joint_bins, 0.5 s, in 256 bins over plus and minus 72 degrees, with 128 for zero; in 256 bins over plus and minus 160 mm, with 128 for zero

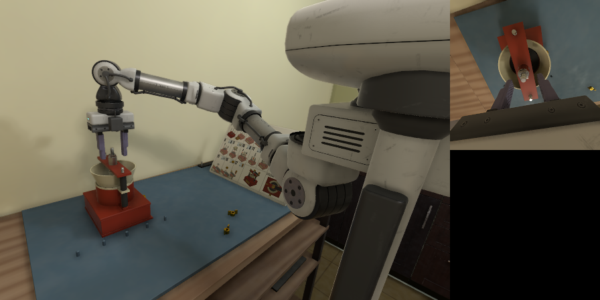R joints 23 109 -82 84 -73 99 66, 758 204 1129, 2 0 -100, -4 -100 0, 50. Torso joints 679. Base. Camera 89 435 1362, 65 -69 -30, -71 -70 7

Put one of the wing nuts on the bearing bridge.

141 127 136 174 135 120 146 115 128 128 128 128
